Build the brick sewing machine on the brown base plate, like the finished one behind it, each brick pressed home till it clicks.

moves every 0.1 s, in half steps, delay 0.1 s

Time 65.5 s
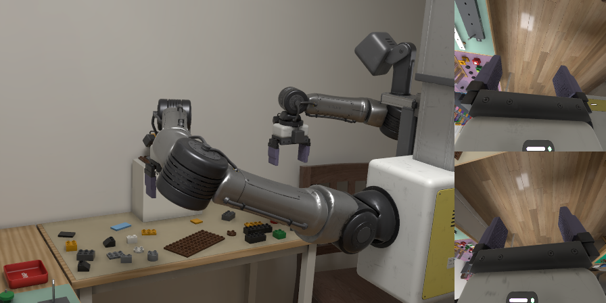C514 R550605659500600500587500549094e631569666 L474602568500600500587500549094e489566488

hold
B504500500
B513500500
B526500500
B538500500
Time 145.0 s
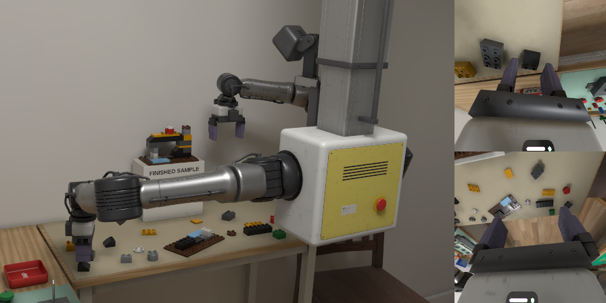C514 R504605729500600500585500553094e585570740 L409670622500600500515500401043e445601552

L495520497500506500500
L496528499
L498530501
L500524500
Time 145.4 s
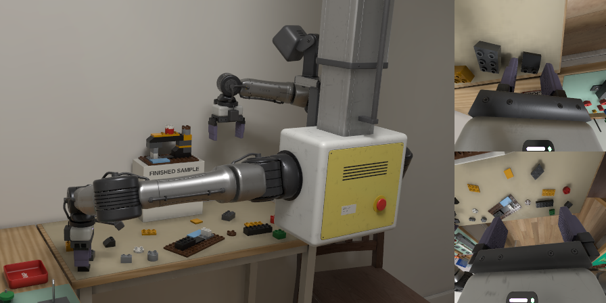C514 R504605729500600500585500553094e585570740 L408674621500600500512500401043e445602553

L500516500
hold
hold
hold
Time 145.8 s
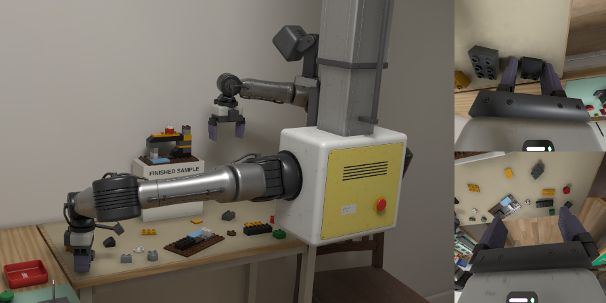C514 R504605729500600500585500553094e585570740 L408677621500600500512500401043e444602554

L500500500500500500460
L500500500500500500460
L500500500500500500460
L500500500500500500462
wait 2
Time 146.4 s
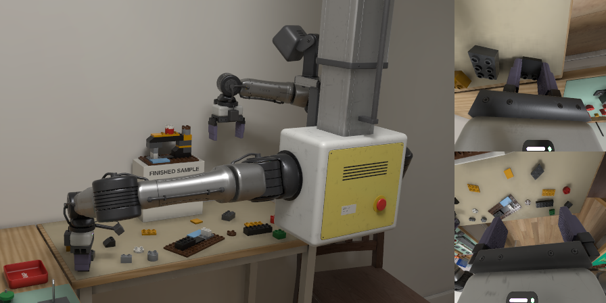C514 R504605729500600500585500553094e585570740 L408677621500600500512500401031e444602554

hold
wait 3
L512478507500496500500
L529458519500490500500
L553448536500480500500
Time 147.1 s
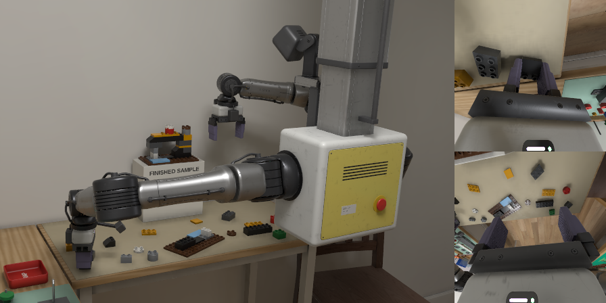C514 R504605729500600500585500553094e585570740 L410674622500600500514500401030e445602554

L576452550500470500500
L597470565500466500500
L610490573500464500500
L615500578499464498500
